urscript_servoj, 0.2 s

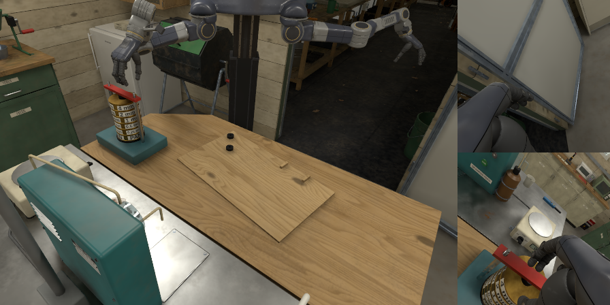R joints 60 85 -54 84 50 -99 41, 544 -429 1161, 1 -1 -100, 84 -55 1, 44, tips 15 17 124, 23 76 125, 6 77 125, -10 41 65, -22 39 59. L joints 84 91 77 38 -53 -73 -49, 5 855 1069, 0 0 -100, -27 -96 0, 96, tips 15 12 123, 21 -106 124, 4 -106 125, -13 -107 122, -28 -104 102. Torso joints 605. Base. Camera 1525 -70 1593, -79 0 -61, -2 100 2
servoj([1.0445, 1.4882, -0.9347, 1.4636, 0.8751, -1.7258, 0.7077]) # right
rq_move(138) # right
set_thumb([0.015, 0.017, 0.124]) # right
set_index([0.023, 0.076, 0.125]) # right
set_middle([0.006, 0.077, 0.125]) # right
set_ring([-0.010, 0.041, 0.065]) # right
set_little([-0.022, 0.039, 0.059]) # right
servoj([1.4679, 1.5894, 1.3499, 0.6612, -0.9282, -1.2803, -0.8552]) # left
rq_move(0) # left
set_thumb([0.015, 0.012, 0.123]) # left
set_index([0.021, -0.106, 0.124]) # left
set_middle([0.004, -0.106, 0.125]) # left
set_ring([-0.013, -0.107, 0.122]) # left
set_little([-0.028, -0.104, 0.102]) # left
set_torso([0.605])
set_base([0.000, 0.000, 0.0000])

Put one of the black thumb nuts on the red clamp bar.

servoj([1.0352, 1.4575, -0.9560, 1.6109, 0.9091, -1.7611, 0.7719]) # right
set_ring([-0.010, 0.041, 0.066]) # right
set_little([-0.021, 0.039, 0.059]) # right
servoj([1.4678, 1.5920, 1.3488, 0.6608, -0.9295, -1.2825, -0.8536]) # left
set_torso([0.604])
set_base([0.000, 0.000, 0.0002])
